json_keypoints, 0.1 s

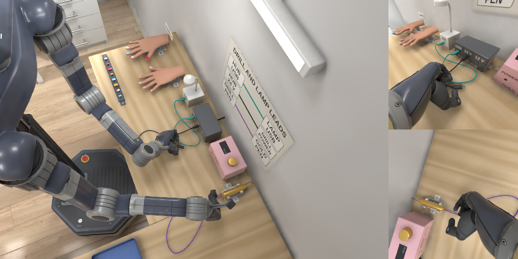R 603 -230 895, 26 72 -65, 25 -70 -67, 12, tips 18 28 106, 17 66 108, 7 43 74, -10 40 66, -21 39 59. L 471 19 826, 54 -7 -84, -9 -100 2, 14, tips 17 -27 106, 17 -69 107, 7 -43 74, -10 -40 69, -21 -39 59. Base. Camera 426 -469 2069, 9 41 -91, 100 -7 6
{"right": {"points": [571.7, -316.3, 972.4, 599.0, -219.4, 905.3, 606.9, -241.3, 884.2], "thumb": [17.6, 28.2, 106.1], "index": [17.3, 66.1, 108.0], "middle": [6.6, 43.4, 73.8], "ring": [-9.9, 40.0, 65.9], "little": [-21.1, 38.8, 59.4]}, "left": {"points": [406.3, 27.1, 926.3, 469.8, 1.9, 826.1, 472.9, 36.1, 825.4], "thumb": [17.4, -26.8, 106.1], "index": [17.0, -68.8, 107.4], "middle": [6.6, -43.4, 73.6], "ring": [-10.3, -40.4, 69.4], "little": [-21.3, -38.6, 58.9]}, "base": [0.0, 0.0, 0.000]}

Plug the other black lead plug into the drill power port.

{"right": {"points": [571.3, -316.4, 972.7, 598.5, -219.4, 905.6, 606.6, -241.7, 884.2], "thumb": [17.6, 28.1, 106.1], "index": [17.3, 66.4, 107.7], "middle": [6.6, 43.7, 73.2], "ring": [-9.9, 39.9, 65.9], "little": [-21.4, 39.5, 58.7]}, "left": {"points": [384.3, 28.7, 942.7, 447.9, 4.0, 842.6, 451.0, 37.5, 842.0], "thumb": [17.4, -26.9, 106.1], "index": [17.5, -67.4, 107.6], "middle": [6.6, -43.4, 73.7], "ring": [-10.3, -41.0, 67.3], "little": [-20.5, -38.7, 58.8]}}
